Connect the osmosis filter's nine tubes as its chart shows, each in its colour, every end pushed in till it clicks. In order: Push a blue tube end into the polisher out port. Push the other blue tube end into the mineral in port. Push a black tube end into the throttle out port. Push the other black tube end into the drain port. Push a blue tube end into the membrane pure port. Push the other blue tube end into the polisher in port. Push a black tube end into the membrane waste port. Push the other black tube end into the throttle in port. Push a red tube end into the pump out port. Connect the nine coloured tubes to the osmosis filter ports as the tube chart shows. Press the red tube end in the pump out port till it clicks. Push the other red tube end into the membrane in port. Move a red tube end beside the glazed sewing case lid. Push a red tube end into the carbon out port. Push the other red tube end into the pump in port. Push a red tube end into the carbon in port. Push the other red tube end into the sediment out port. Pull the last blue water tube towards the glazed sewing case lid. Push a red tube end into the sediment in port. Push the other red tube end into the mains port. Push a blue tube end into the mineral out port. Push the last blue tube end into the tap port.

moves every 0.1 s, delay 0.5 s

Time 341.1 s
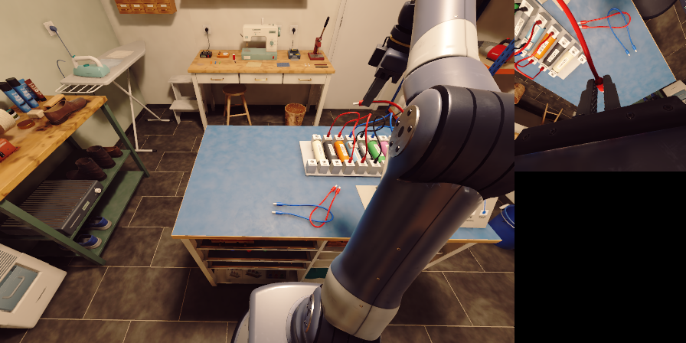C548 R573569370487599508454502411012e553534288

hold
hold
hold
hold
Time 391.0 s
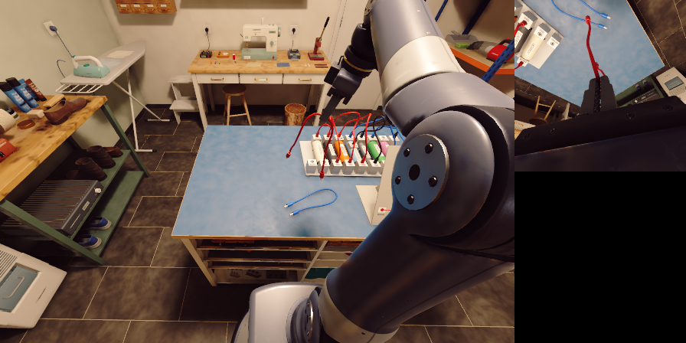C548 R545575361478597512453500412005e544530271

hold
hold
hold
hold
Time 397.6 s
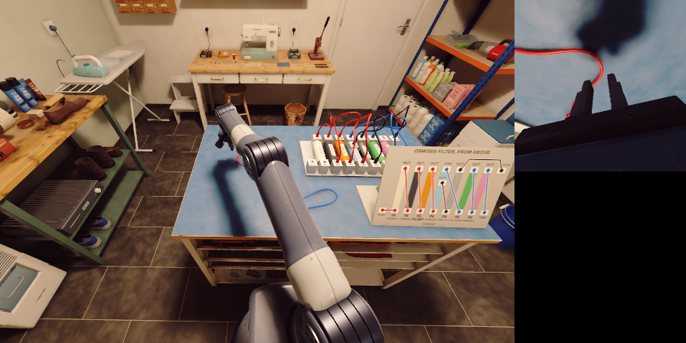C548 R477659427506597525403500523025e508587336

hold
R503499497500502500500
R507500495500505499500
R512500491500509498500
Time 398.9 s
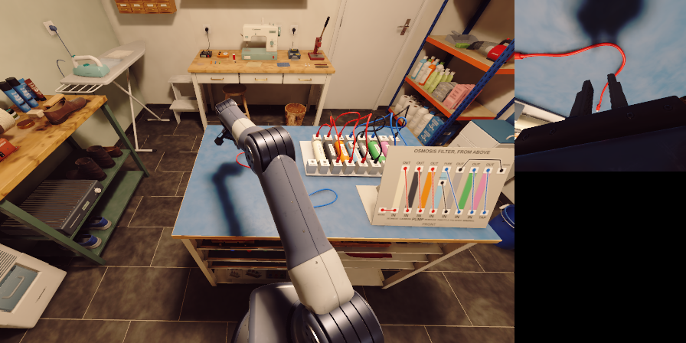C548 R487653419519596522413505550025e510576332

R515500487501519496500
R514500487501519497500
R514500487501519497500
R514500488501519496500
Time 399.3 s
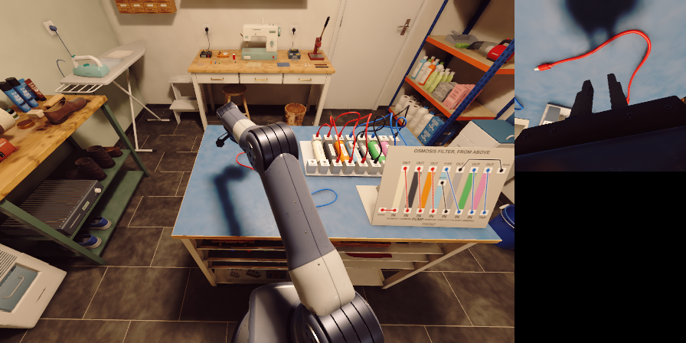C548 R495654413530594517432509573025e511572330

R513501489501518496500
R511500489501518496500
R511500488501519496500
R511500489501519497500
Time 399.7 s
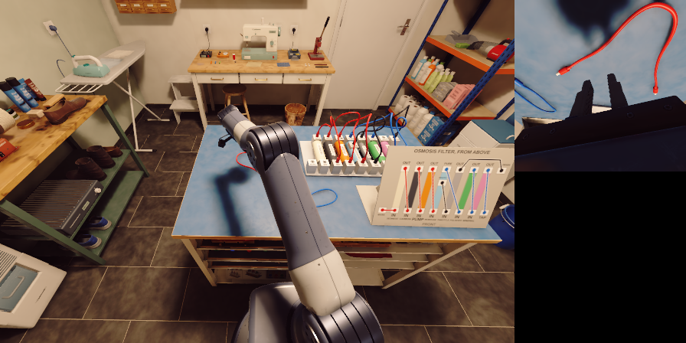C548 R500655407538592509455510589025e511572329

R510500490501518497500
R509500490501518497500
R509500490501519496500
R509501490501519496500
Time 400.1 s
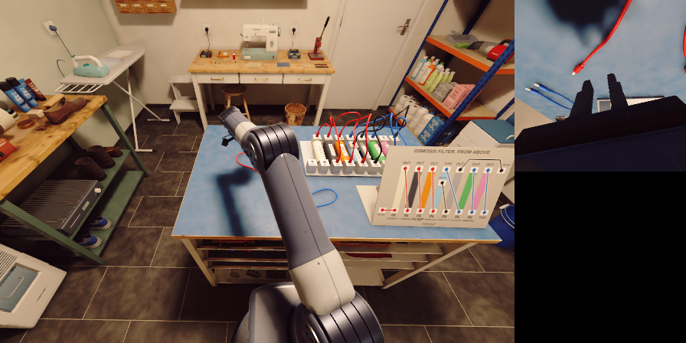C548 R505655403545589498483510598025e512573331

R508502490501519496500
R509502490501518497500
R508504490501518497500
R508506490501519497500
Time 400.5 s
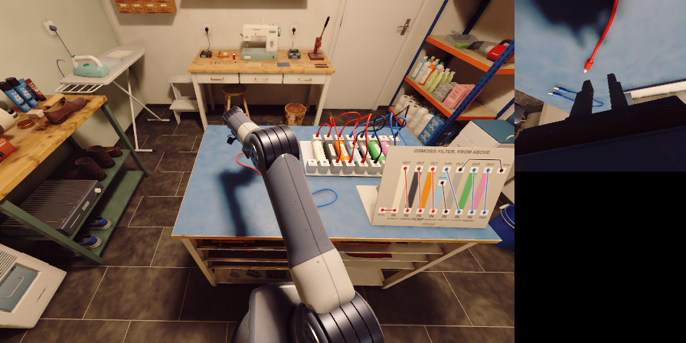C548 R509656399547587487511509599025e513576332

R508509491501518496500
R507512492501517497500
R506516493500515497500
R505517494500511498500
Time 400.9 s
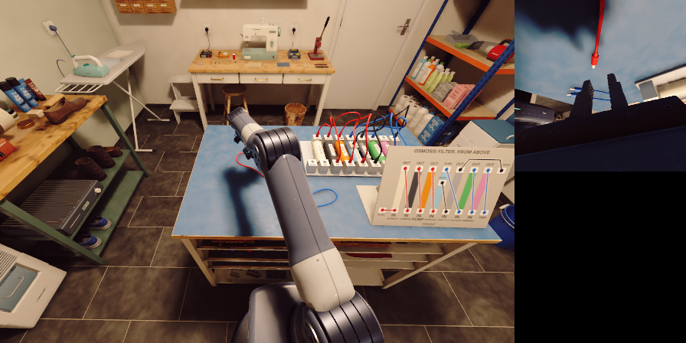C548 R513657395546585475539506592025e514579335

R504515495501507499500
R502509497501504499500
R501504498
hold
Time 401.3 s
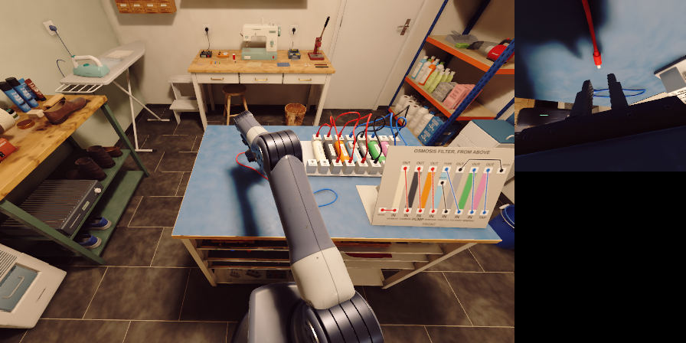C548 R516662392543583464562502578025e516582337

hold
R501504501500501501500
R501509502500502501500
R501512501500502500500
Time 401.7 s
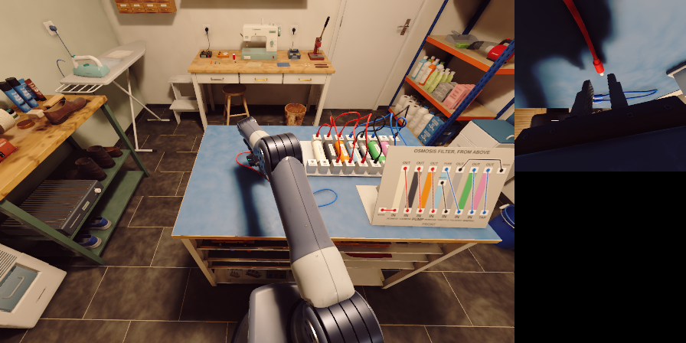C548 R517667390541582460570500572025e517586339

R501512500500502500500
R501511500
R501507500
hold
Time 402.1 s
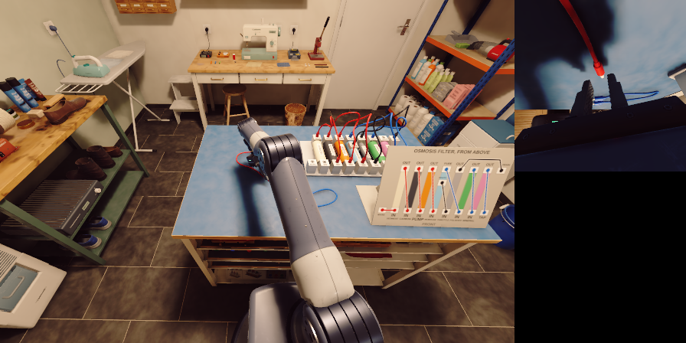C548 R517669391540582460571501571025e517587340

hold
R501499499500500500475
hold
hold
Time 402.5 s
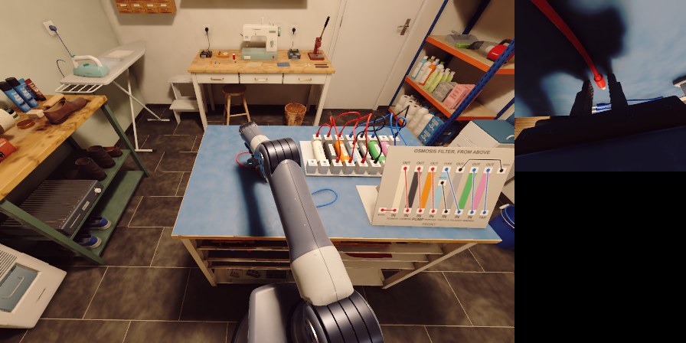C548 R517674391539582458572501569025e518591341

hold
hold
hold
hold
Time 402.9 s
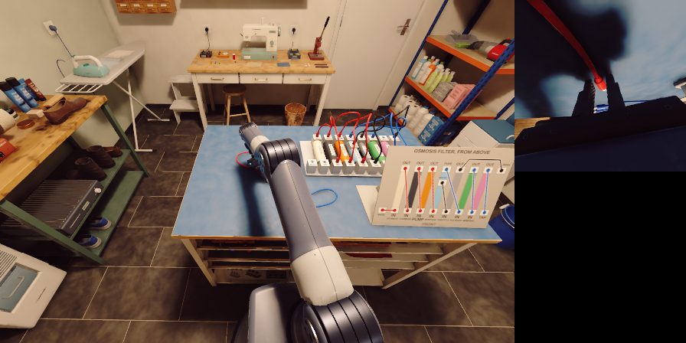C548 R517675391539582458572501569015e518592341

hold
R500496500501500500500
R500490501502499501500
R501481502502497502500
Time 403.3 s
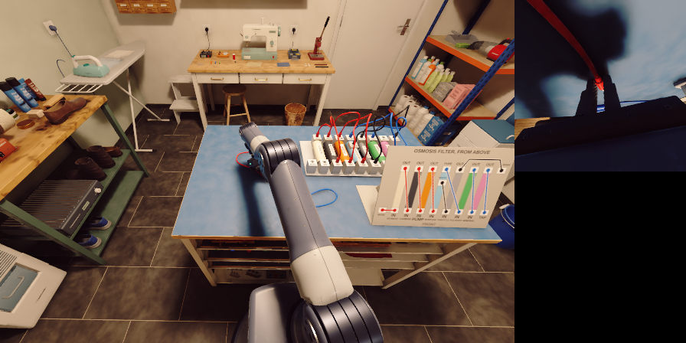C548 R517675391539582458572501569012e518592341

R504473503502496503500
R509465504501493503500
R514461504499490504500
R519461501497487505500
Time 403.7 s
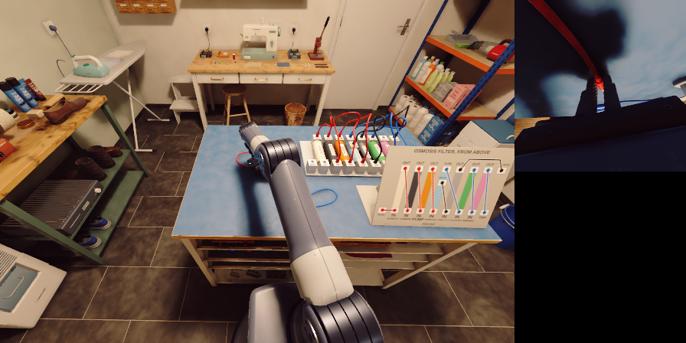C548 R517674391539582459572500569012e518591341

R524464500496485505500
R525468499495484504500
R525474498494483504500
R523478498493483504500
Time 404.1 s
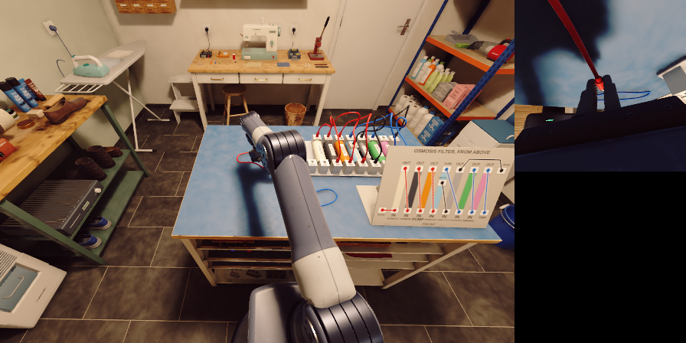C548 R519661393539585464565502576012e519583338

R521480498493484504500
R520482498492484503500
R518483498492483503500
R516485498492483503500
